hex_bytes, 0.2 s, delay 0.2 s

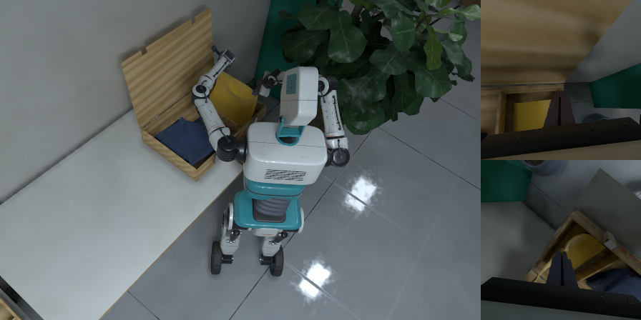R 286 1532 1523, -25 88 40, -20 36 -91, 3. L 79 1531 1682, -13 82 56, 54 -41 73, 3. Base. Camera 2528, 11 82 57, 99 -13 0

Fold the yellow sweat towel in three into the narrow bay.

84D7D28678038107E1FFC7C5837877800800800FFD800800800
